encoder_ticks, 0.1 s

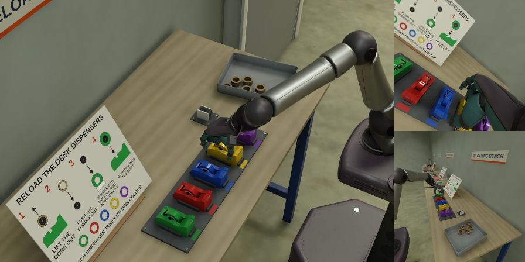R joints -41 28 21 76 -46 64 75, 460 424 149, 0 0 -100, 100 -1 0, 45, tips 15 6 124, 15 88 125, 6 43 74, -10 40 66, -22 39 59. Torso joints 565. Base. Camera -68 1479 1440, 34 -61 -72, -87 -49 0
1581,2363,2284,2915,1522,2771,2896,45,15,6,124,15,88,125,6,43,74,-10,40,66,-22,39,59,565,0,0,2048

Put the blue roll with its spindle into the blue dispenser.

1571,2339,2291,2908,1534,2805,2888,46,14,5,124,15,88,125,6,43,74,-10,40,66,-21,39,60,565,0,0,2048
